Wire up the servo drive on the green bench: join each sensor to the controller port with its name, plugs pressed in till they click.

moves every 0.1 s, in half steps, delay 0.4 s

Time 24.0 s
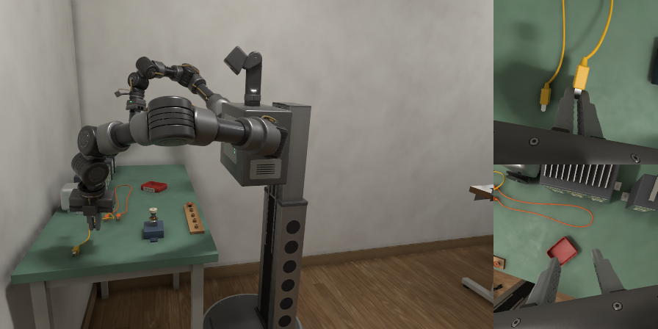C514 R366558627496596472433518572036e420494685 L387609477484594532598510518007e454523435

R525542398487496477500 L501486612517526527500
R526544396487496477500 L503490613517526527500
R525544398487496477500e453540448 L503490608515526526500e477528517
R525542398485494476500e455542444 L502492603515524526500e473526522
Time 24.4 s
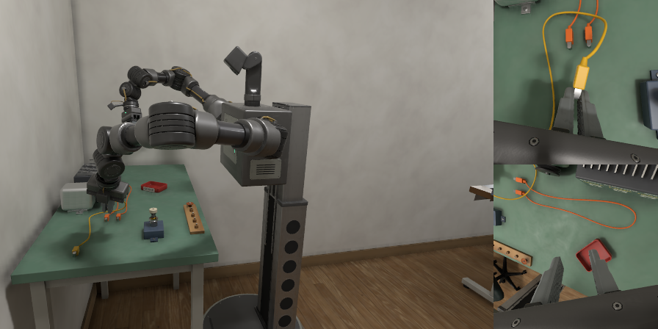C514 R372568606513592464435535567035e410498676 L387605500474585546596528502007e454525434

R524542400484494478500e457548441 L501492587513520523500
R523542397486496479500e458556439 L504496568511514517500
R524542400487496477500e461558436 L502496535506508510500
R525542398487496477500e465560429 L502500513
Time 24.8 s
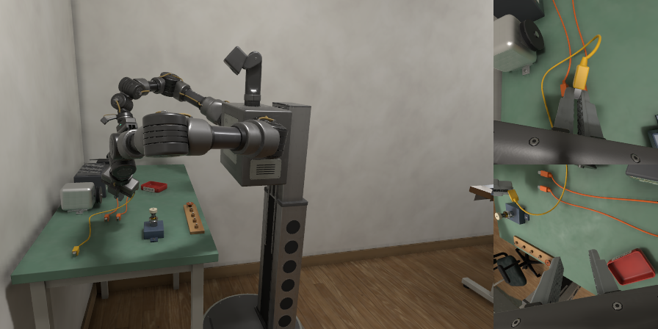C514 R377577585529586458440551562035e400506665 L388602523469574560588546489007e450531436

R523538406488496480500
R522536412488496480500
R517528430491496484500
R513522446492498489500
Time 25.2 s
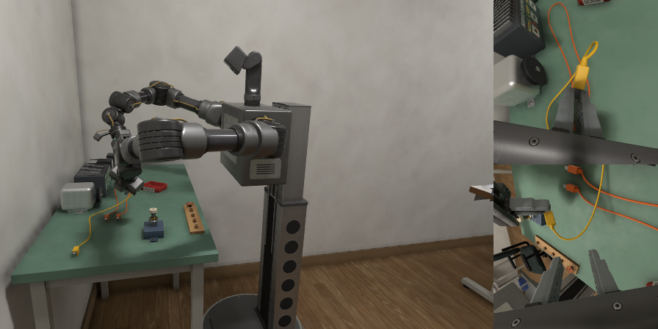C514 R382585564545576452447566554035e391516652 L388602535467566567581556484007e446535440

R507512470
R503504490498500499500 L500498500
hold
hold
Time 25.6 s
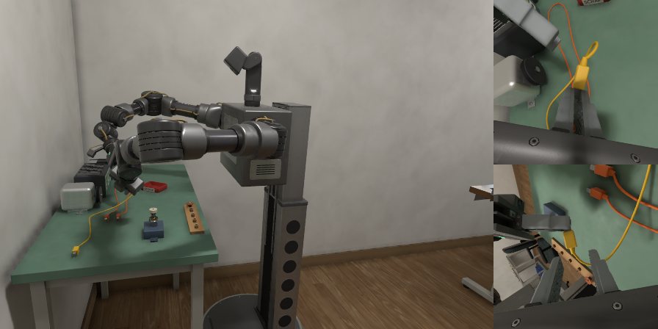C514 R386592547556566449455575548035e386528638 L388602535467566567581556484007e446535440

hold
hold
R516516486498500499500
R532532474497498501500
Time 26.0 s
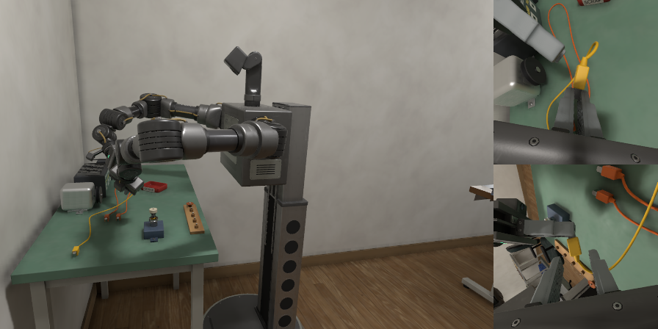C514 R387593545556564448456577547035e386531635 L388602535467566567581556484007e446535440

R535536473497498501500
R525526479
R514514487
hold
hold
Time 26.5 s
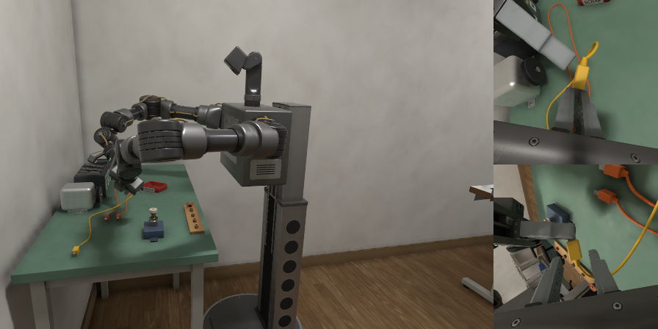C514 R390597542557564448455577546035e385534634 L388602535467566567581556484007e446535440

R500498500500500500465
hold
hold
hold
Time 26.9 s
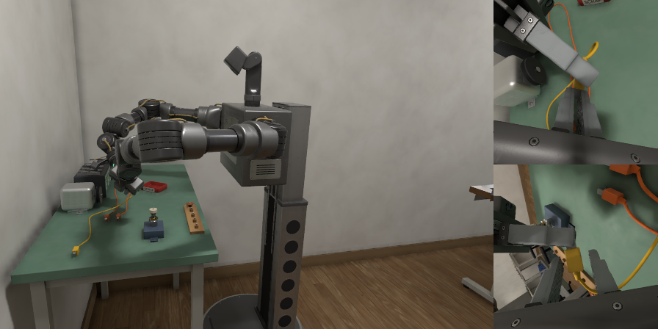C514 R394600539557563447455577545035e385537633 L388602535467566567581556484007e446535440

hold
hold
L500500500500500500521
hold
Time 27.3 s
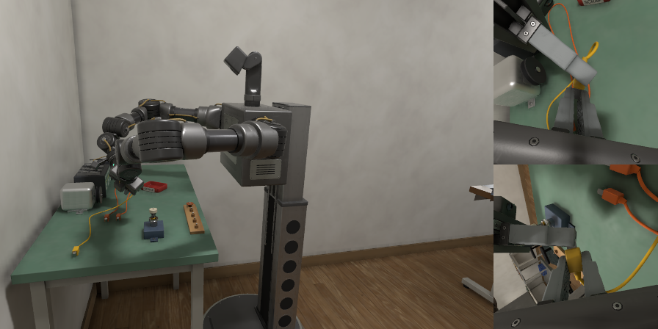C514 R394600539557564447455577545017e385537633 L388602535467566567581556484007e446535440

hold
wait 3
L502498496
L507486474
R499500506 L508472447499498497500
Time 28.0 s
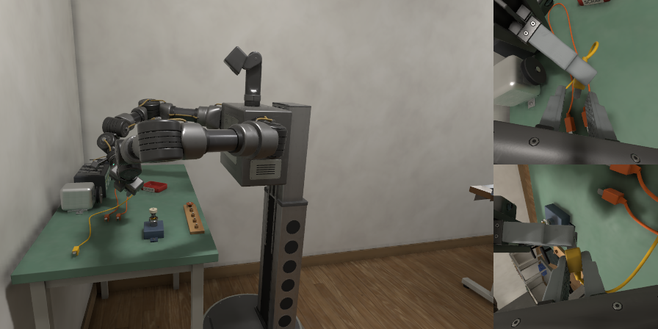C514 R394600539557563447455577545017e385537633 L388602535467566567581556484028e446535440

R497504528503506506500e506484528 L500470423494492490500
R491508554509512514500e506476557 L491480416488484480500
R481510583514516521500 L480490419485478474500
R473512601516518525500 L473500427483476473500
R468516607517520527500 L471508432483476473500
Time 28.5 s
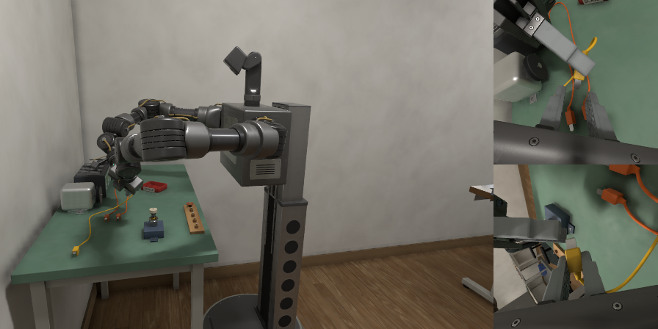C514 R393600540557563447455577545017e385537633 L389599529467567567582556485028e450533436

R465516604517522527500e527474585 L470510434483476473500
R461514602518522526500e529474577 L470512437481476472500
R461512602518522526500e531474569 L470516437482474470500
R458512604517520527500e533478570 L470518437483474473500
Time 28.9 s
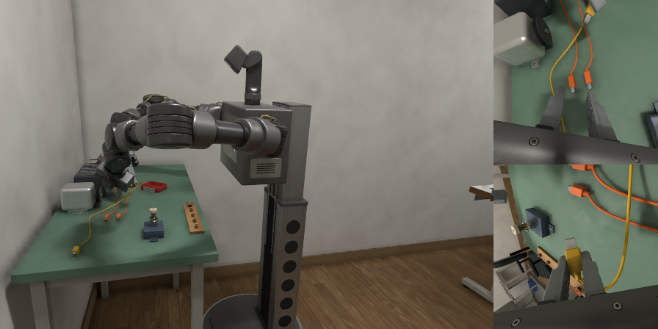C514 R390602555542574448451567556017e387531648 L385597513470578556591540492028e453525435

R459514603517520527500e532486563 L470530437483476473500
R458514600518520526500e531494560 L473546440484478475500
R457514602518522526500e533492556 L475562446485480476500
R455514601517522527500 L481564458489486483500
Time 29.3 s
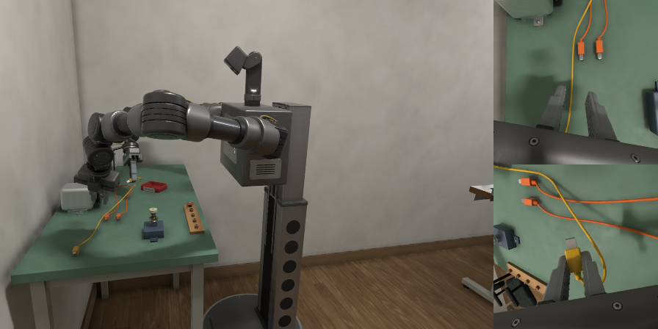C514 R382605576518586453450549571017e393526664 L379599499479589541598521505028e448520442

R454514598517522527500 L488554476493492492500
R452518594519522528500 L495532488495496497500
R449520586517522527500
R442528571516520525500e507512513
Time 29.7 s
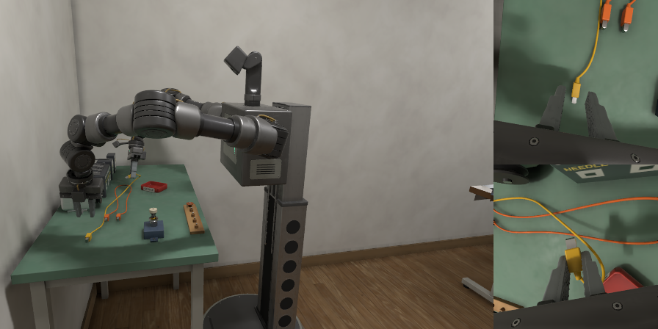C514 R373608598495593463454531583017e400524677 L374608486491595529598503520028e439522452

R436536552516518522500 L500500500
R443536522511512517500
R456530501506508510500
R476516494
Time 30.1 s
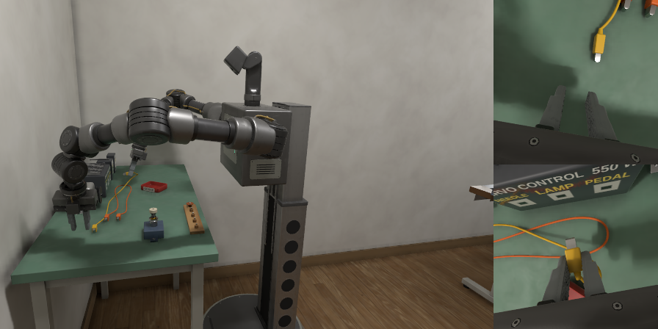C514 R363612617472593477463512592017e406527686 L372615483494597525597500523028e436526456

R491506495501502503500
hold
hold
R488498496
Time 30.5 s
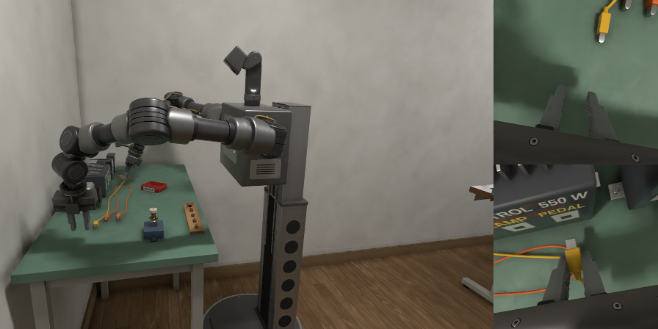C514 R352619624459590487472501596017e403530683 L372615483494597525597500523028e436526456

R477498492
R477498492501498498500
R483500493
R484500496500500500500
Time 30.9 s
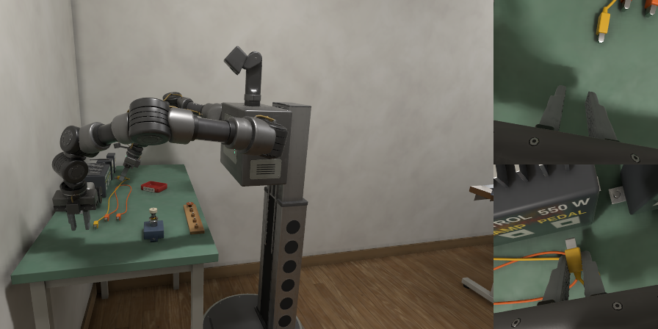C514 R351620623458590488473500596017e402530682 L372615483494597525597500523028e436526456

R482500495
R482500495
R479500493
R477500492
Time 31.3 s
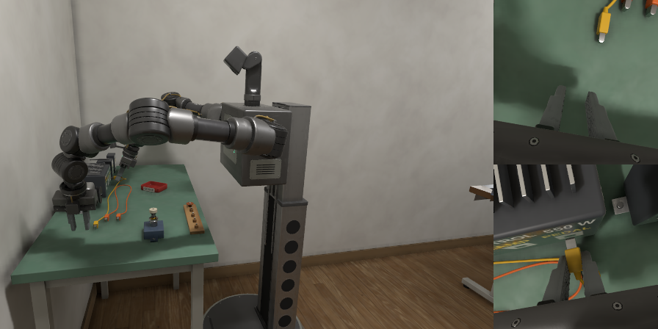C514 R346620622459590488472500596017e400530680 L372615483494597525597500523028e436526456

R474500493
Re493494487
L496504500501500498500
hold
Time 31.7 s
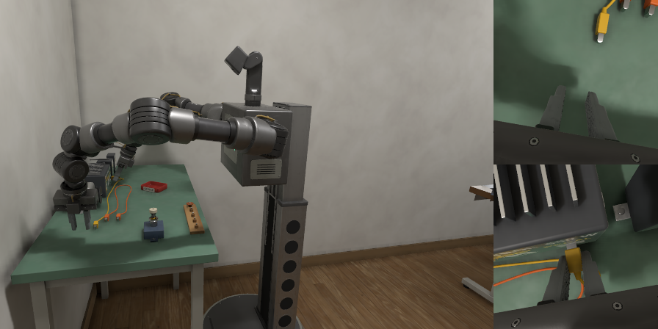C514 R344620621459591488472500596017e399531678 L372615483494597525597500523028e436526456

L496504498
R482500495
R479500493
R477500492
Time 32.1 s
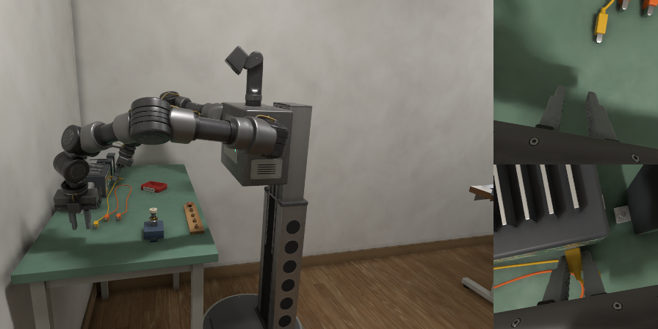C514 R343620621460591488472500596017e399530676 L372615483494597525597500523028e436526456

R475500491
R477500492
R488500496
R500500500
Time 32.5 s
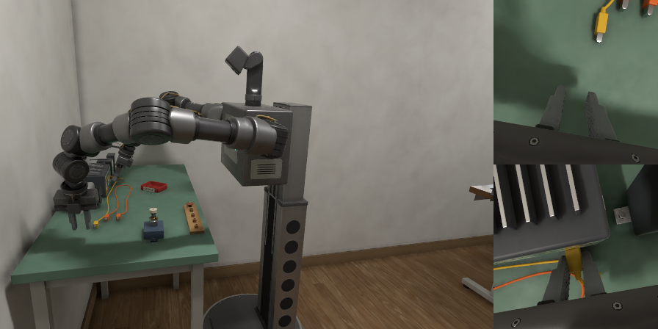C514 R343620621460591489472500596017e398530676 L373615483494597525597500523028e435526456

R503500499
R503500499
hold
R503500499 L499500502
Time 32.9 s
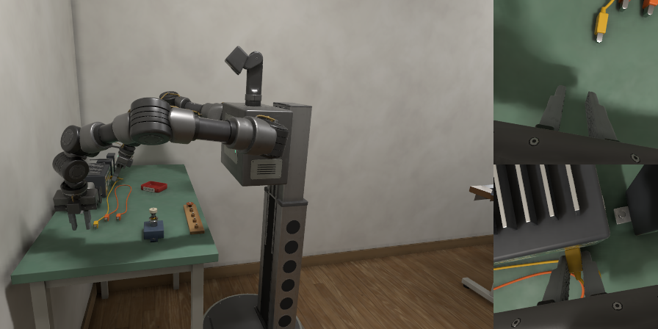C514 R343620621460591489472500596017e398530676 L372615483494597525597500523028e436526456

L499500502
hold
R504500502500500500519
hold
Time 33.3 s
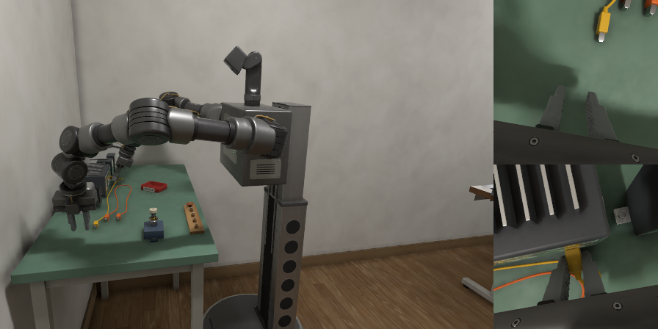C514 R343620621459590489473500596017e399530677 L372615483494597525597500524028e436526456

R504500500
R503500499 L501500498
L501500498
R498500499 L501500498
R502496501 L502500505
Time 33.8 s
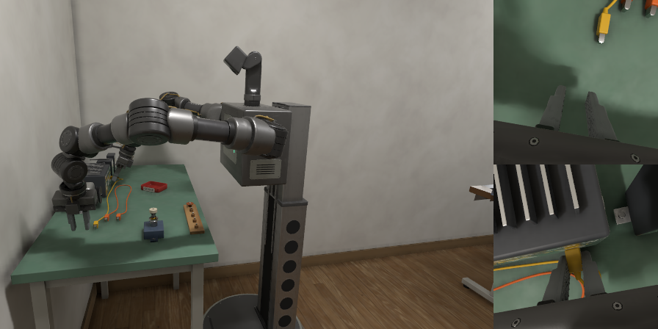C514 R343620621459590488473500596022e399530677 L372615483494597525597500523028e435526456

R516480504 L503496529500502500500
R533462506498498499500 L503492558500504500500
R545446497495492493500 L504484582500506500500
R551442482491486484500 L507482590500508500500
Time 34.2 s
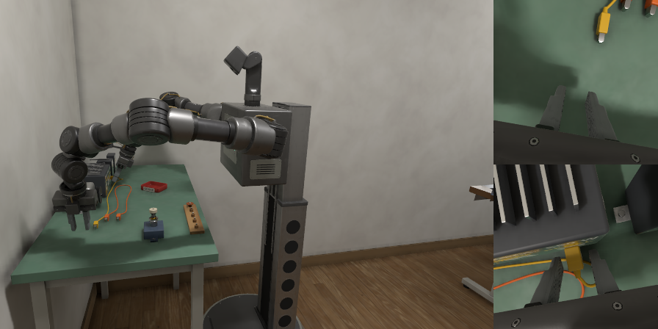C514 R343620621459590488473500596036e399530678 L372615483494597525597500523028e435526456

R546444468487482477500e515468510 L505498575
R539452457485480474500e508472502 L501516553500504500500
R532460453485478474500e501478494 L500518525
R528462452485478474500
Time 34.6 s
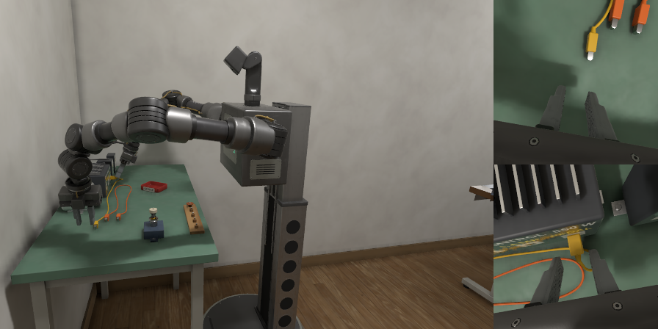C514 R349613621460591486470502596036e402527682 L372614493495597525598500521028e434525459

R530464452485478474500
R532466453485478474500
R532470453484478475500
R531474451484478475500
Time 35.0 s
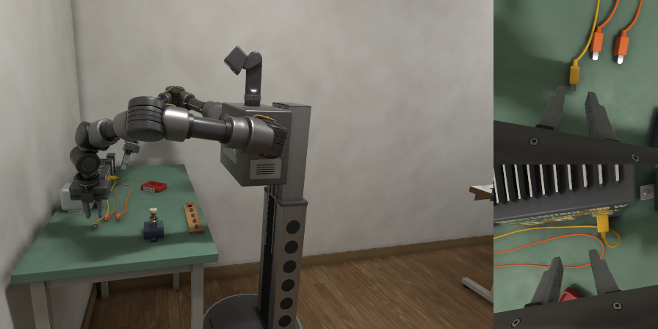C514 R357603614479594472459517590036e404521682 L373615505496597525598500518028e431526465

R532480449485478474500
R534484450485480474500
R535490446485480474500
R537496447485480474500e478506461
